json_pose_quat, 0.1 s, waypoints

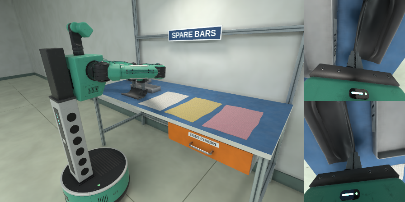R 588 -74 865, 0 0 -100, 100 -3 0, 2. L 592 67 866, 0 0 -100, -100 2 0, 2. Base. Camera -477 -1220 1332, 67 65 -36, 68 -73 -5
{"right": {"position": [0.588, -0.074, 0.865], "rotation": [0.000, 0.719, 0.695, 0.003], "gripper": 0.002}, "left": {"position": [0.592, 0.067, 0.866], "rotation": [0.001, -0.699, 0.715, 0.001], "gripper": 0.002}, "base": [0.000, 0.000, 0.000]}

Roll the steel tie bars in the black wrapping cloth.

{"right": {"position": [0.551, -0.074, 0.899], "rotation": [-0.003, 0.718, 0.696, 0.001], "gripper": 0.000}, "left": {"position": [0.554, 0.068, 0.903], "rotation": [-0.003, -0.698, 0.716, 0.001], "gripper": 0.000}}
